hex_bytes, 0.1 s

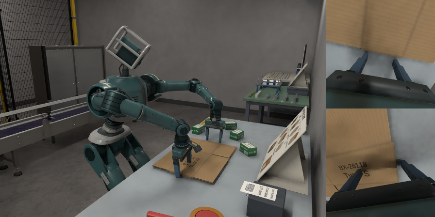R 95 553 1010, 9 99 15, -49 17 -85, 110. L 305 564 1372, -4 100 -9, -86 1 50, 70. Base. Camera 577, 0 26 97, 100 0 0

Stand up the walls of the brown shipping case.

8008008008008008000008008008008008008005D1800800800
